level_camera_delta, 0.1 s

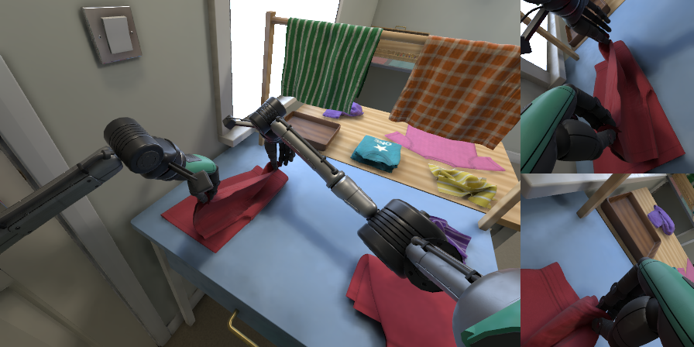R 71 413 554, 16 99 -4, 26 0 97, 0, tips 16 29 123, 21 45 124, 4 43 123, -12 47 122, -28 49 109. L -107 374 355, -5 100 4, -51 0 -86, 0, tips 15 -50 122, 21 -64 125, 4 -62 127, -13 -55 122, -28 -57 109. Base. Head -20 32. Camera 1281, 3 64 77, 100 -5 0

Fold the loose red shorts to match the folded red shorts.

R511491494501500501500t504539482i497481489m501492495r500500500l500500500 L516483490500500500500t505468478i499522491m501517492l500500500 B500500500
